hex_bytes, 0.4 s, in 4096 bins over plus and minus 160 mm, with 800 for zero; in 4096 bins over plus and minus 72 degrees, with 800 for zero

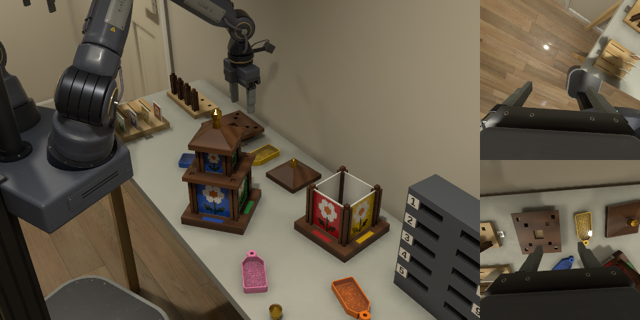R -19 744 1394, 0 100 0, 55 0 -84, 70. L -636 551 1710, 0 100 0, 82 0 -57, 110. Base. Camera 885, -2 56 83, 100 4 0

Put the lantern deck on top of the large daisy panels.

81E3899267FF80781D5D78007FB802800800800000800800800
